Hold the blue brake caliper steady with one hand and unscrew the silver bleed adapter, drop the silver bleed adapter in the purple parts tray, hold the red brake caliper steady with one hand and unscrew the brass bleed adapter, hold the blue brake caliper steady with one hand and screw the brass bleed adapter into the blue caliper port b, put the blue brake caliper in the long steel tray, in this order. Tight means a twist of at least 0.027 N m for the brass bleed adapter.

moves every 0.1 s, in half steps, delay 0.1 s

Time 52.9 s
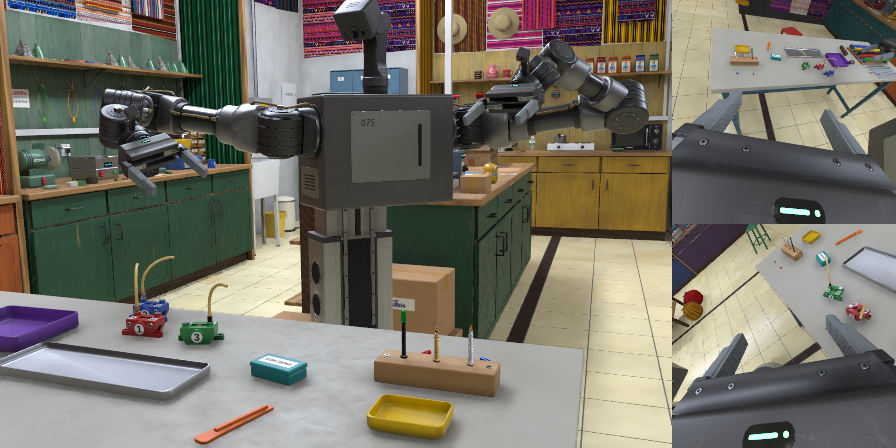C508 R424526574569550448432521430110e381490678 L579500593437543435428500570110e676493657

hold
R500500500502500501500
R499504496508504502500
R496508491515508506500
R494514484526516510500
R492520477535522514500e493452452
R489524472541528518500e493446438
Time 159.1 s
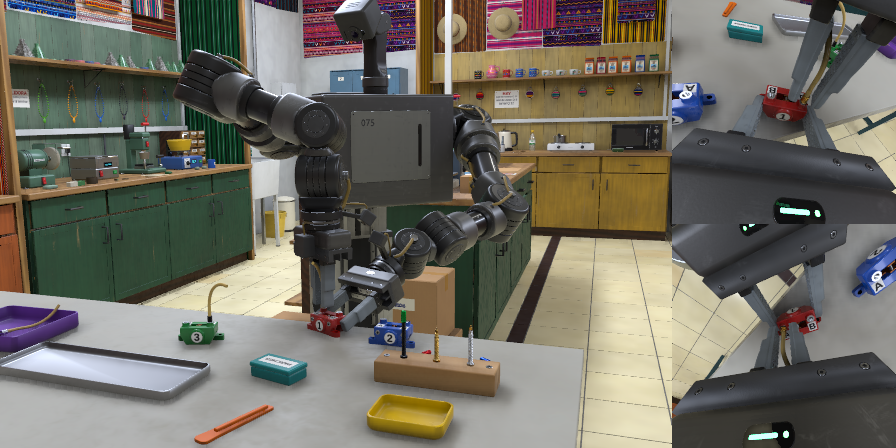C508 R492576525500600500547500412016e443482552 L495582521432540439433500574054e587550607

R500498500500620500500e499512498
R500500500500622500500
R502500501498622499500
R499500502500622500500e500502500
R499500502500620500500
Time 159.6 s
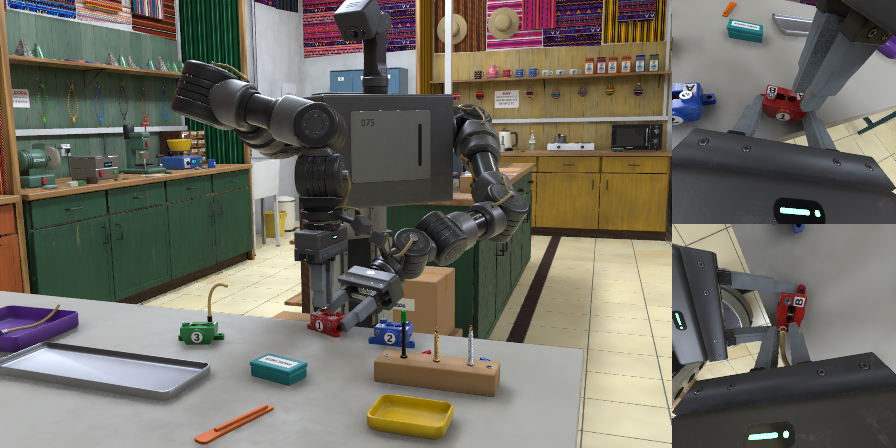C508 R492576525500600499447500415016e441486551 L495582521432540439433500574054e587550607

R500498500499618502500e504498499
R500500500499620502500e507500498
R502500501500620500500e506492500
R502500501500620500500
R500500500500620500500
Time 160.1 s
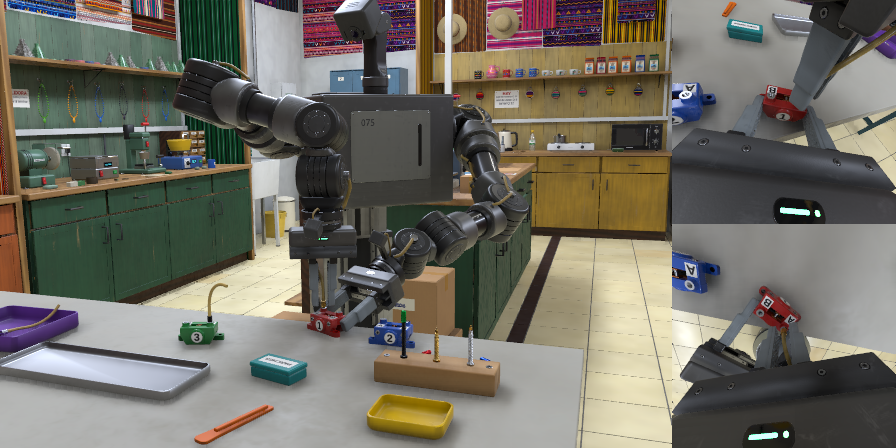C508 R492576525499600500400499503016e442485551 L495582521432540439433500574054e587550607

R500500500500620500500e500500500
R499500502500620500500
R499498502500620500500e502496501
R500500500500618500500e502494501
R500500500500620500500
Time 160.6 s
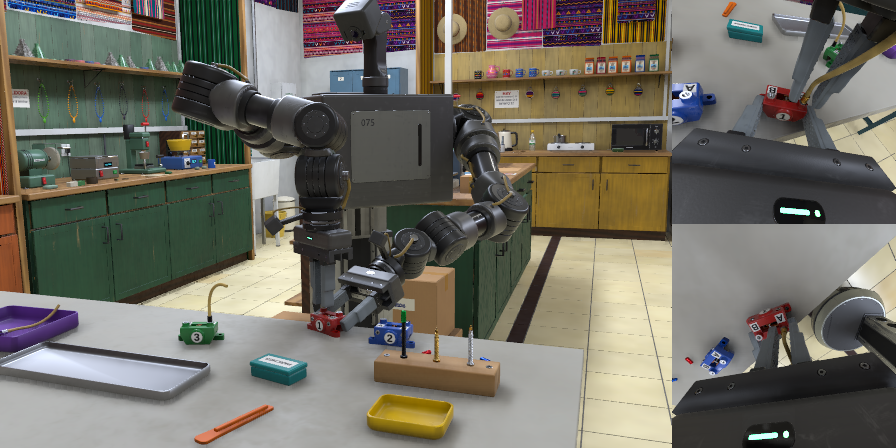C508 R492576525500600501453499588016e442486551 L495582521432540439433500574054e587550607

R502500501500620500500e498506499
R500500500500620500500e502498501
R500498500500620500500e504492501
R500498500500620500500
R500500500500620500500
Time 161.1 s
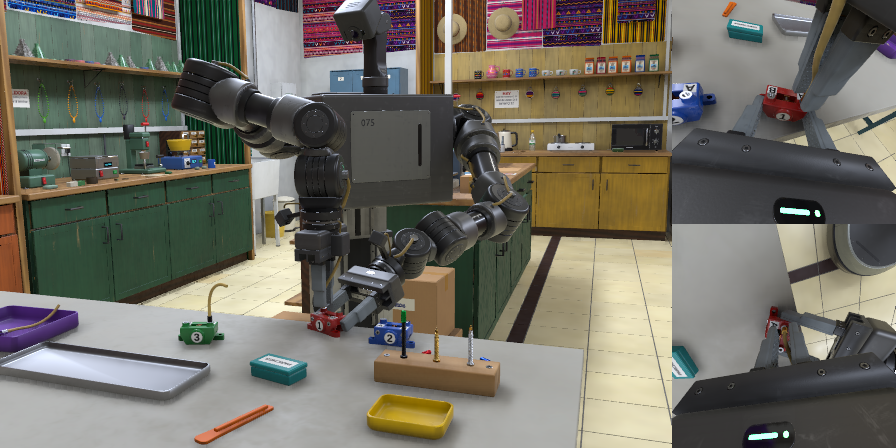C508 R492576525500600500552499586016e442485552 L495582521432540439433500574054e587550607

R500502500500622500500e500500500
R500500500500618500500
R502498501500592500500
R500500500500550500500e496502501
hold
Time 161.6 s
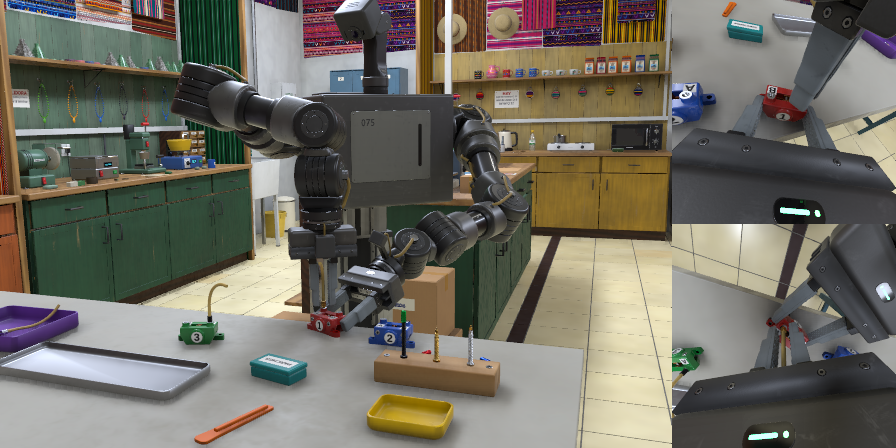C508 R492576525501600500600499509016e441486551 L495582521432540439433500574054e587550607

hold
R501498502500500500484
hold
hold
hold
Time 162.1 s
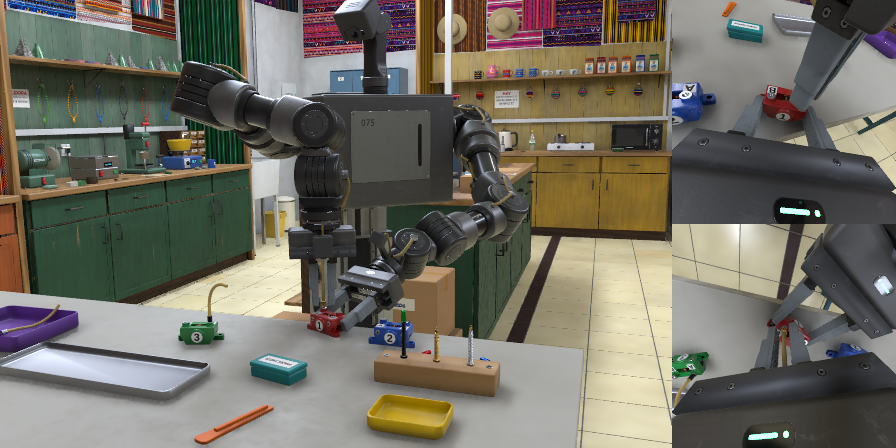C508 R492576525500600500600500506016e441486551 L495582521432540439433500574054e587550607

hold
hold
hold
hold
R500500500500474500500
R500500500500430500500
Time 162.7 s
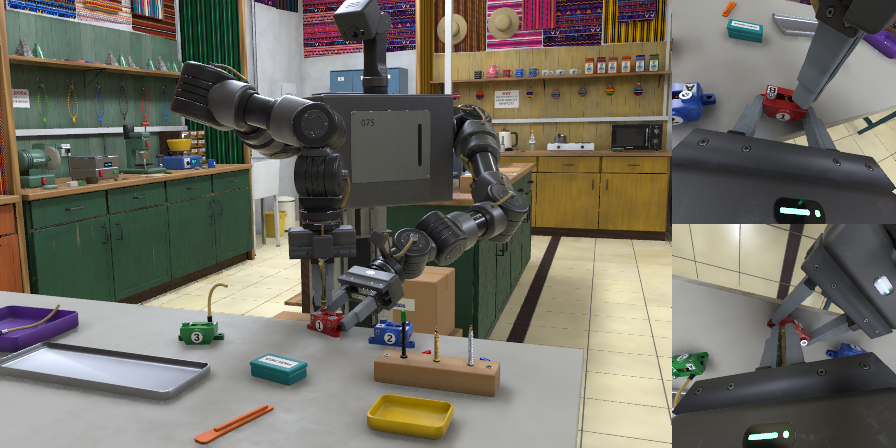C508 R492576525501600500600499507007e441486551 L495582521432540439433500574054e587550607

R500500500500394500500e506486502
R500500500500382500500
R500500500500380500500
R500500500500380500500e510484501
R500500500500380500500
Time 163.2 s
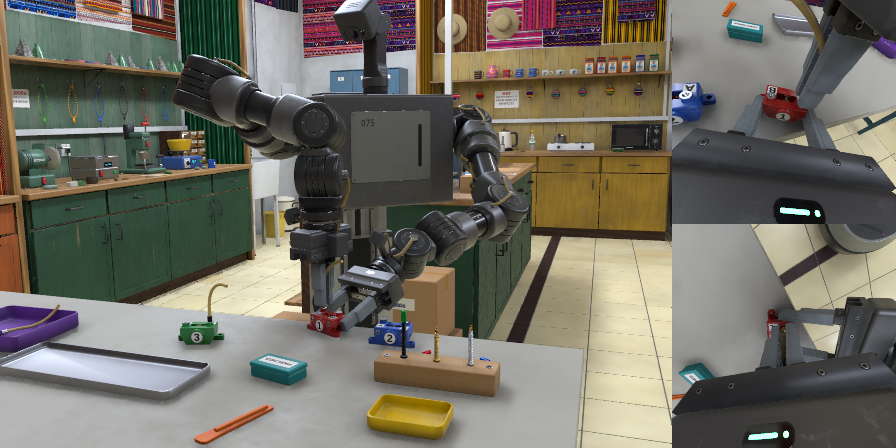C508 R492576525501600500554499584007e442483552 L495582521432540439433500574054e587550607

R500500500500382500500
R500500500500380500500e504498499
R500500500500380500500
R498500499500378500500
R498500499500380500500e500502500
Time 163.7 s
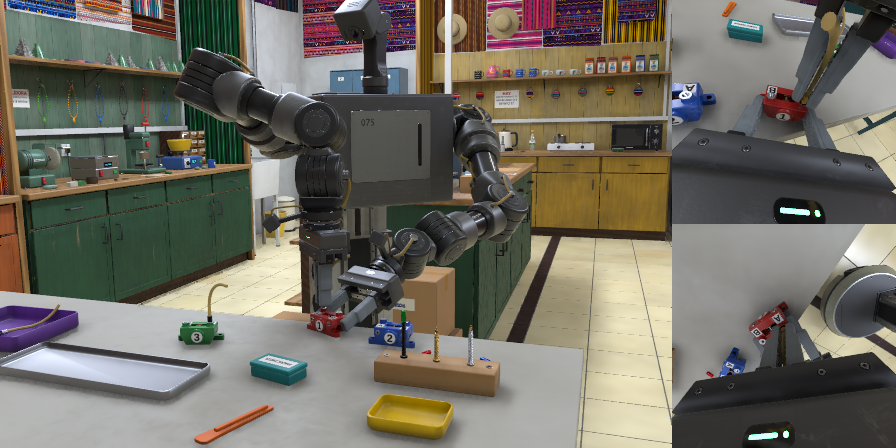C508 R492576525500600501455499590007e443481552 L495582521432540439433500574054e587550607

R500500500500380500500
R501500498500380500500
R501500498500378500500e500500500
R500500500500378500500
R500500500498380499500
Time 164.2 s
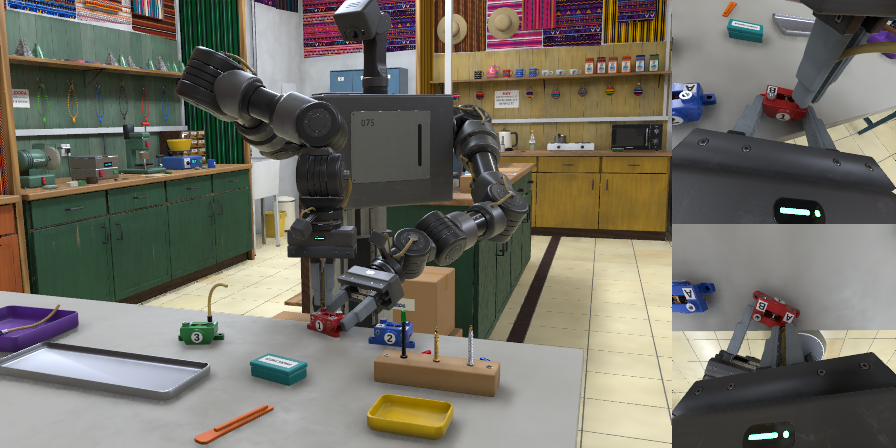C508 R492576525499600501400499506007e444480552 L495582521432540439433500574054e587550607

R500500500500380500500e498502499
R500500500500382500500
R501500498500380500500
R501500498500378500500e496502501
R500500500500378500500
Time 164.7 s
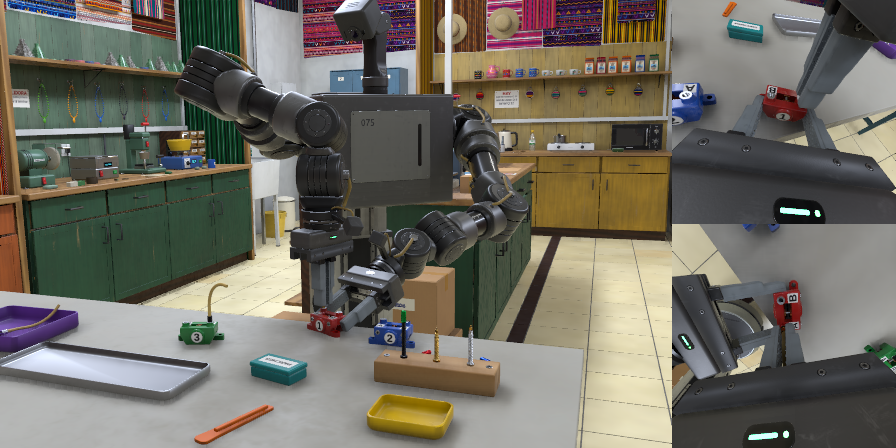C508 R492575525499600500445499417007e444480552 L495582521432540439433500574054e587550607

R500500500500382500500e494506500
R500500500500382500500
R500500500500380500500
R500500500500378500500
R500498500500404500500
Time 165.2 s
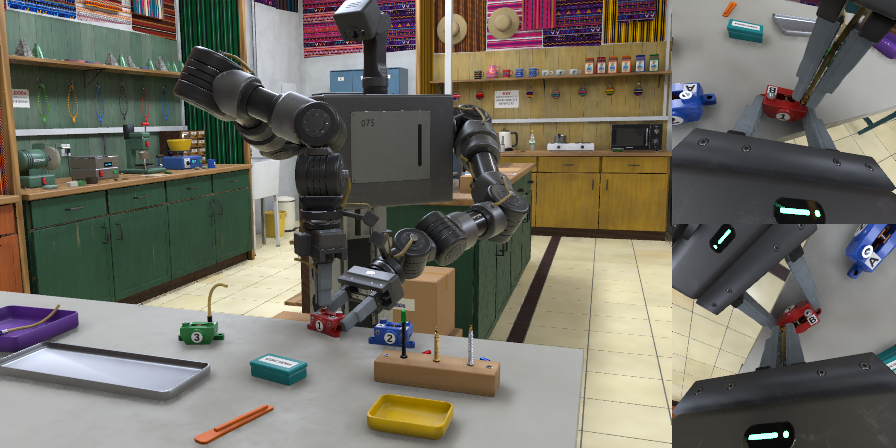C508 R492575525500600499544499410007e443480552 L495582521432540439433500574054e587550607

R500496500500450500500
R500494500
R500494500500498500500
L502500501
hold
hold
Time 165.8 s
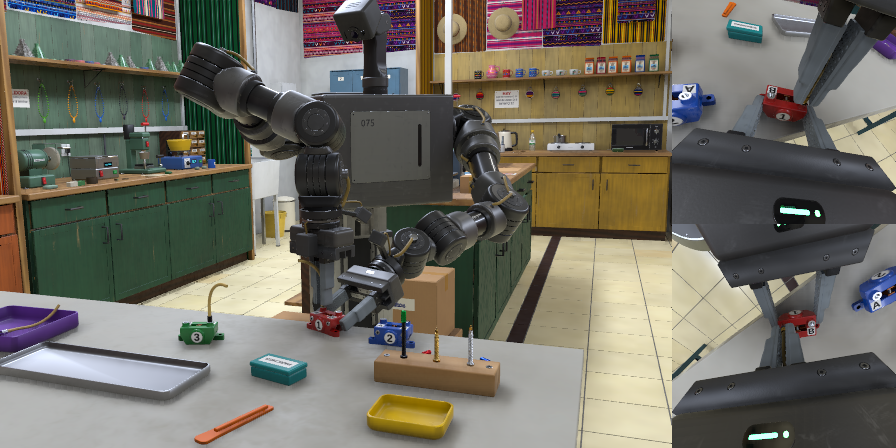C508 R492575525500600500571500429007e444479553 L495582521432540439433500574054e587550607

R500500500500500500514
R500502500500508500509
R500502500500546500500
R500502500500590500500
R500502500500616500500
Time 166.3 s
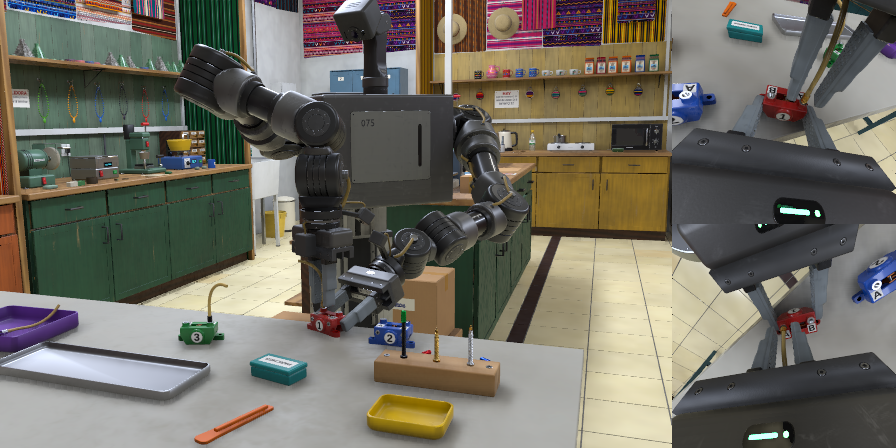C508 R492575525500600500555500417016e444479552 L495582521432540439433500574054e587550607

R500500500500618500500
R499500502500620500500e494512498
R502500501500620500500
R500500500500620500500
R500500500500620500500
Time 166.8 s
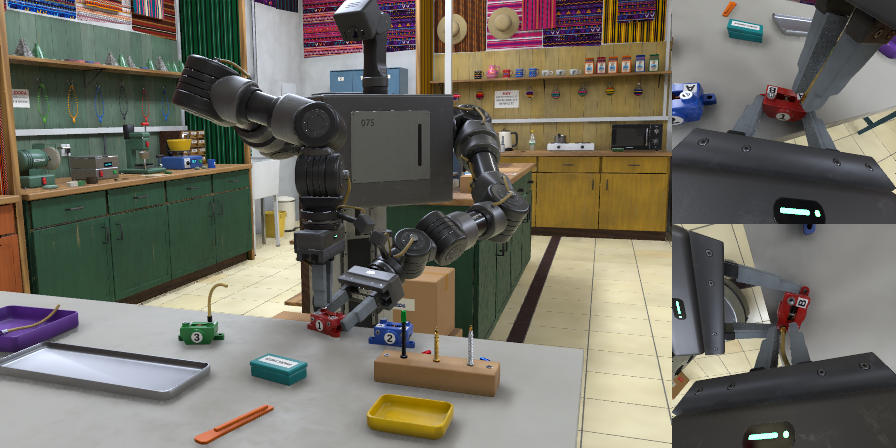C508 R492576525500600500456500410016e442483552 L495582521432540439433500574054e587550607

R500500500500620500500e500500500
R501500502500620500500
R502498501499618502500e500498500
R499500502499622502500e502502499
R500498500500620500500e504492501
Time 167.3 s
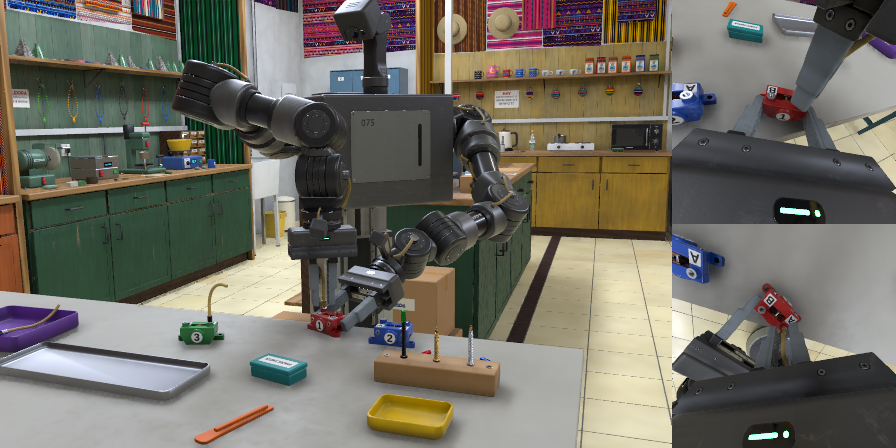C508 R492576525499600500400499493016e442485551 L495582521432540439433500574054e587550607

R500498500500618500500
R500500500500620500500
R500500500500622500500e500498500
R499500502500620500500
R501498502500620500500e500498500
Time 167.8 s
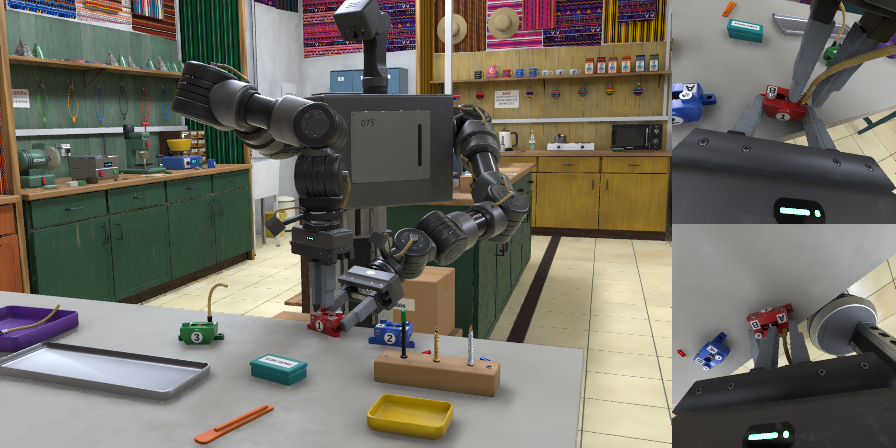C508 R492576525500600501444499583016e442486551 L495582520432540439433500574054e587550607

R501500502500618500500e500500500
R500500500500620500500e502496501
R500500500500620500500
R500500500500620500500e498506499
R500500500500620500500e502494501
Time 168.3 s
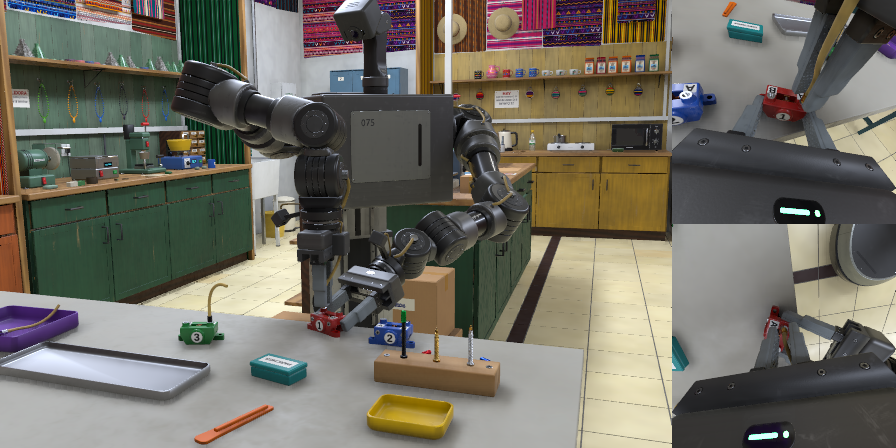C508 R492576525500600500543500590016e441486551 L495582521432540439433500574054e587550607

R500500500500620500500
R502498501500618500500
R500500500500614500500e496512499
R500500500500574500500
R500500500500532500500
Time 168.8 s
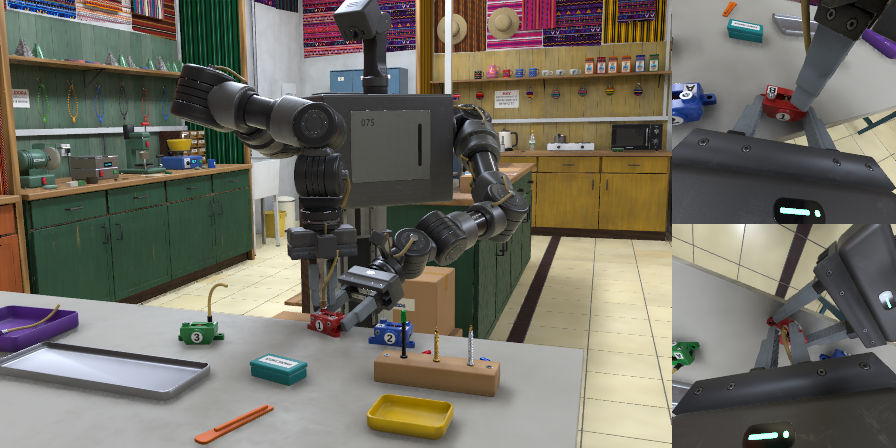C508 R492576525500600500599500513016e441487551 L495582521432540439433500574054e587550607

hold
R499500502500500500484
hold
hold
R500498500
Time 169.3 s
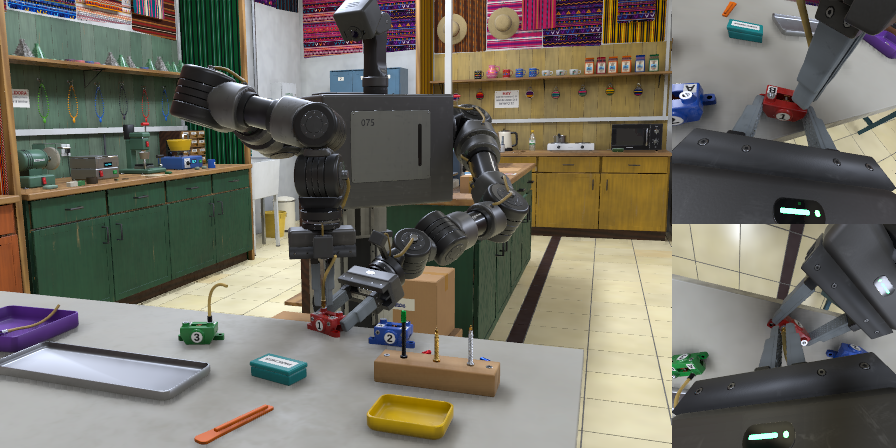C508 R492576525500600500600500507007e441487551 L495582521432540439433500574054e587550607

R500498500500492500500
R500498500500454500500
R500498500500410500500
R500498500500386500500e508480502
R500498500500380500500
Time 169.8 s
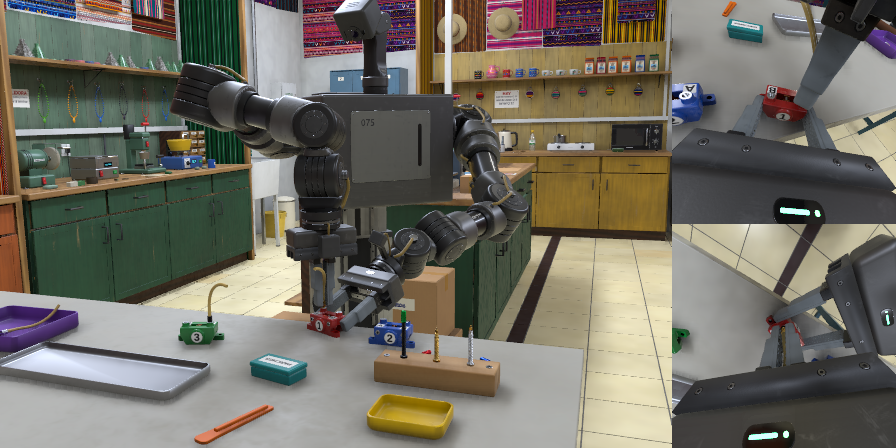C508 R492576525501600500589499546007e441487551 L495582521432541439433500574054e587550607

R500498500500380500500
R500498500500380500500
R500498500500380500500e508482502
R500498500500382500500
R500498500500380500500
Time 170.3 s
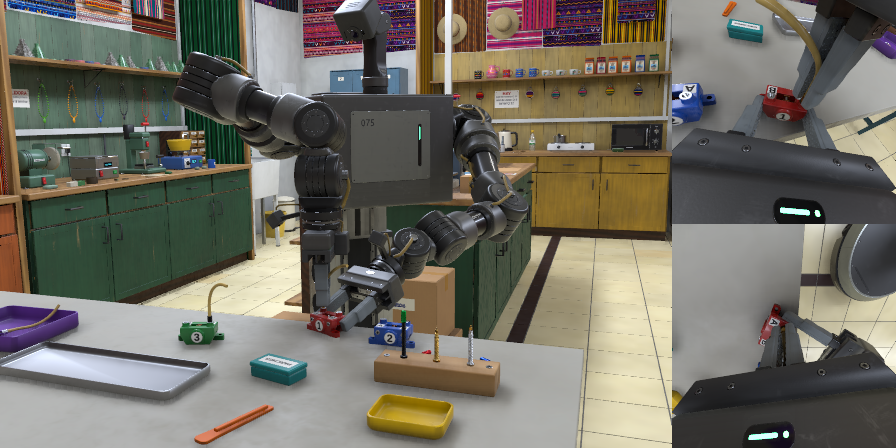C508 R492576525500600501506499600007e443482552 L495582520432541439433500574054e587550607

R500498500500380500500e502496501
R500498500500378500500
R500500500500380500500
R500498500498380499500e500500500
R500498500498380499500
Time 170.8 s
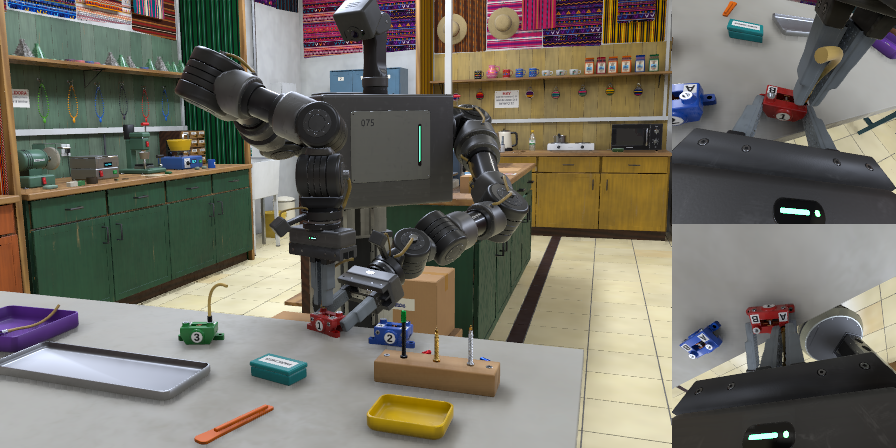C508 R492575525500600501416499555007e444480552 L495582520432540439433500574054e587550607

R500500500500380500500
R498500499500380500500e498502499
R500498500500380500500
R500498500500382500500e498504499
R500498500500380500500
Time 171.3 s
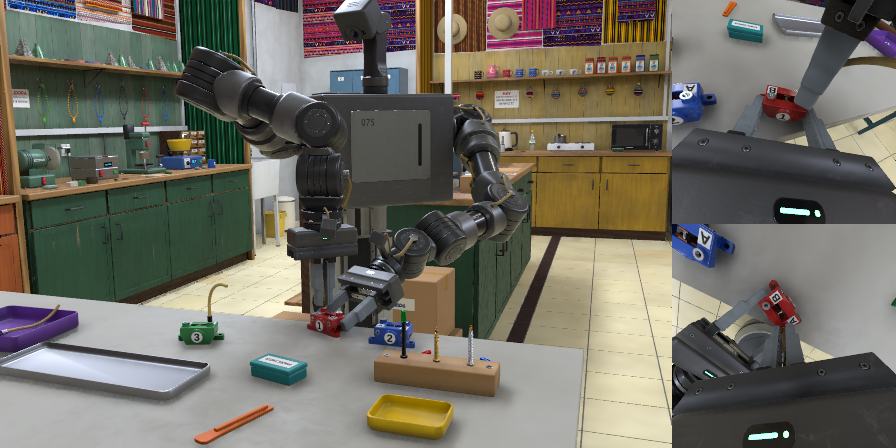C508 R492575525500600500411500455007e444480552 L495582520432540439433500574054e587549607

R500498500500382500500
R500498500500380500500e496502501
R500498500498378499500
R500500500500378500500
R500498500500380500500e498502499
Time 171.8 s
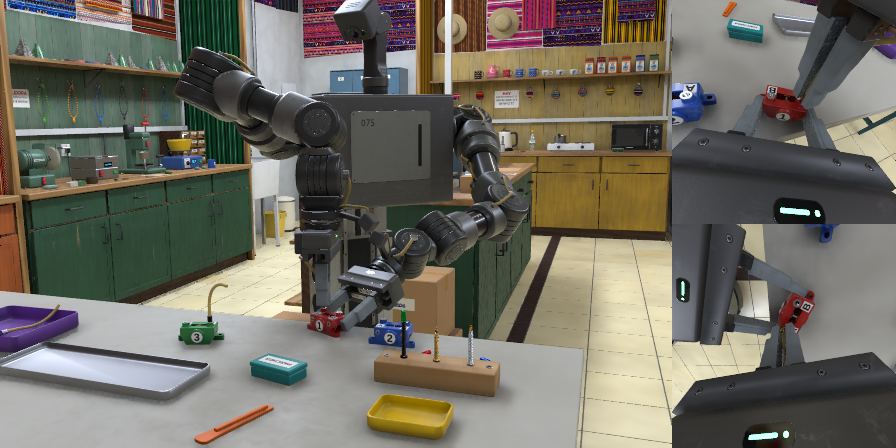C508 R492575525500600499494499400007e443481552 L495582520432540439433500574054e587550607

R500498500500382500500
R500498500500390500500
R500496500500426500500
R500494500500468500500
R502492501
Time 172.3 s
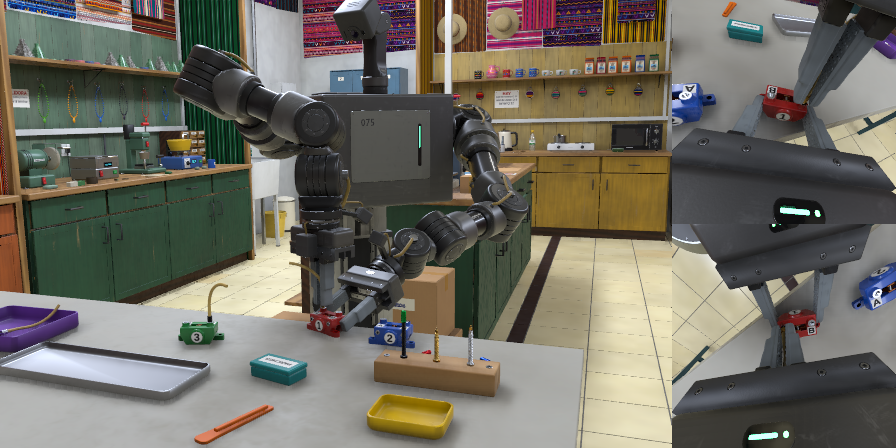C508 R492575525500600500570500429007e443480552 L495582521432540439433500574054e587550607

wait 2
R500496500
hold
R500498500500500500514
R500500500500500500509
R500502500500524500500
R500502500500568500500
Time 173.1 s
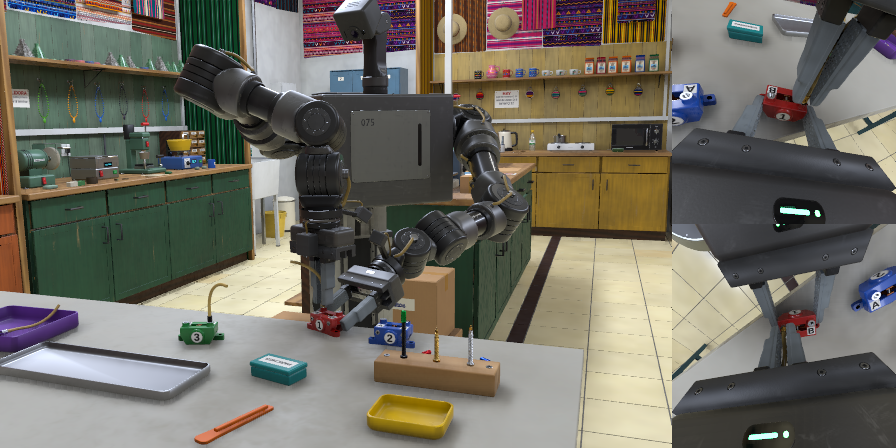C508 R492575525500600500571500429017e444479552 L495582521432540439433500574054e587550607

R499502502500606500500
R499502502500618500500
R499500502500620500500
R500500500500620500500
R500500500500620500500
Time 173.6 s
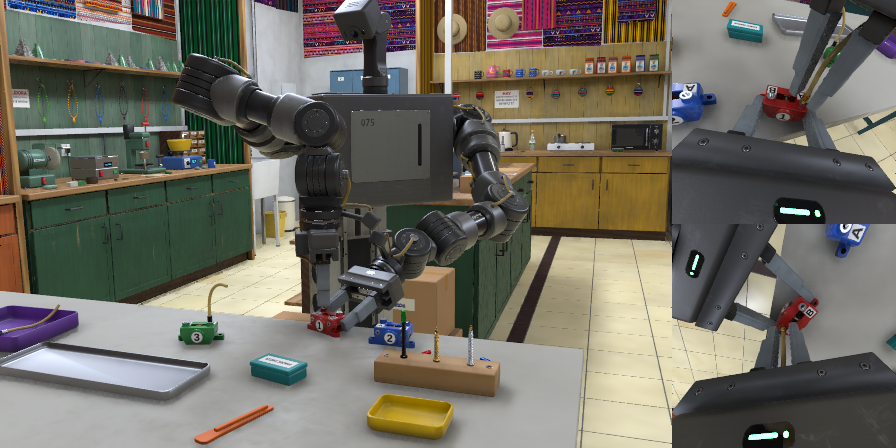C508 R492575525500600500497500400016e442484552 L495582521432540439433500574054e587550607

R500500500500620500500e500502500
R500500500500622500500e504492501
R500498500499620502500
R501500502499620502500e502502499
R501500502500620500500e502496501
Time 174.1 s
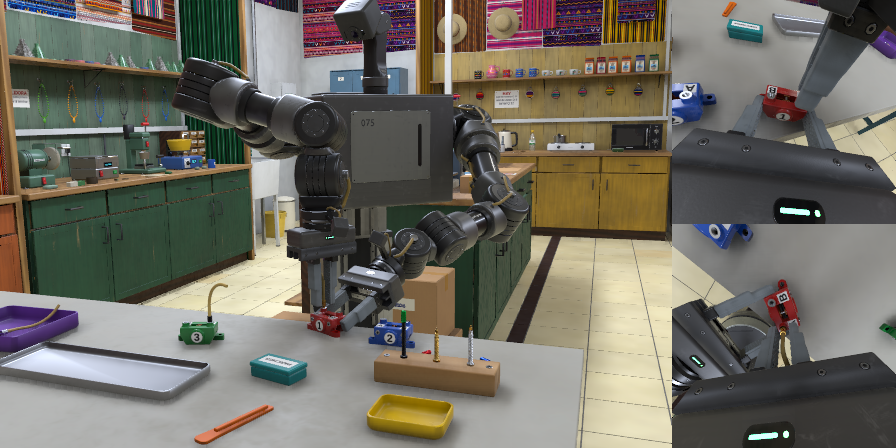C508 R492575525500600500412500453016e442485551 L495582521432540439433500574054e587550607

R500500500500620500500
R500500500500622500500e498504499
R500500500500620500500e502496501
R500498500500618500500
R501498502500620500500
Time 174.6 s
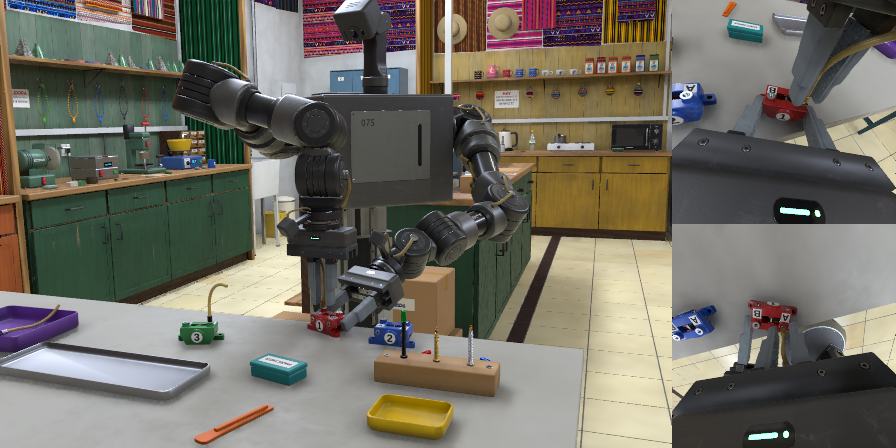C508 R492575525500600501415499552016e442485551 L495582521432540439433500574054e587550607

R501500502500622500500e500498500
R500500500500620500500
R500498500499620502500e500498500
R499500502500620500500e500502500
R500500500500620500500e502494501
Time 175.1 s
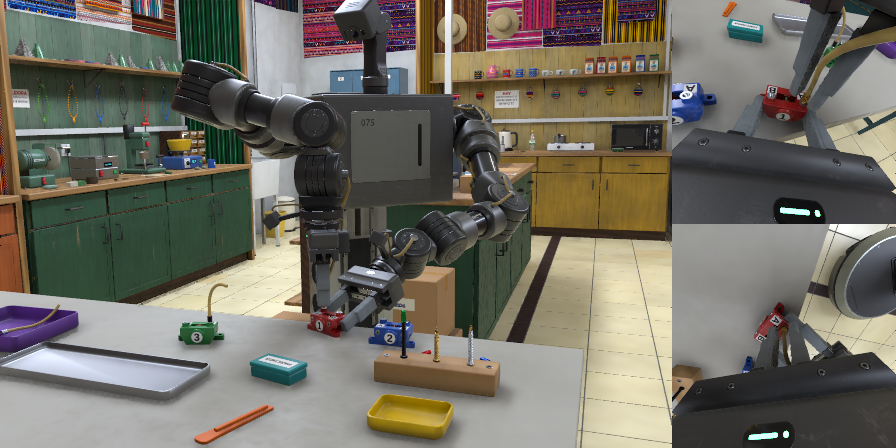C508 R492575525500600500503500600016e441486551 L495582521432540439433500574054e587550607

R500500500500620500500
R500500500500620500500e498506499
R500500500500620500500e498498501
R500498500500620500500e499494502
R502498501500594500500
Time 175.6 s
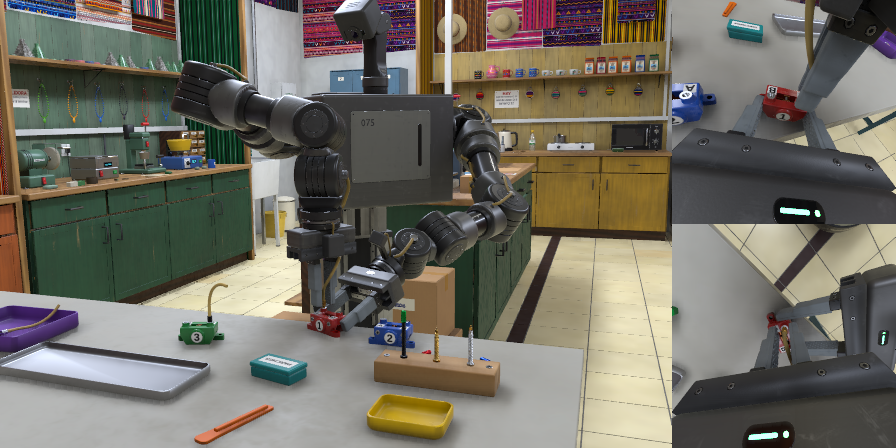C508 R492575525500600500588500548016e441485552 L495582521432540439433500574054e587550607

R502500501500550500500
R500500500
hold
R499498502500500500484
hold
